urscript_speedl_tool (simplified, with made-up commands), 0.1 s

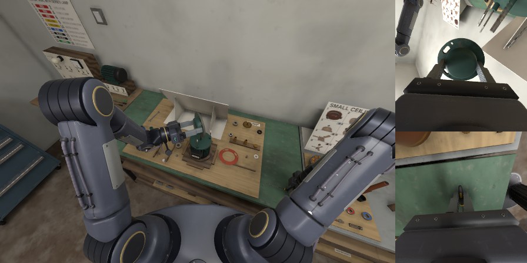R 478 780 228, 0 100 0, -36 0 -93, 11. L -6 484 412, 94 1 35, -32 39 86, 75. Base. Head 0 52. Camera 792, 0 78 62, 100 0 0

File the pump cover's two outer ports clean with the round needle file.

right: speedl(in_tool([0.000, 0.000, 0.000, 0.00, 0.00, 0.00]), a=5)
right: rq_move(255)
left: speedl(in_tool([0.000, 0.000, 0.000, 0.00, 0.00, 0.00]), a=5)
left: rq_move(104)
set_base([0.000, 0.000, 0.00])
set_head([0.00, 0.00])
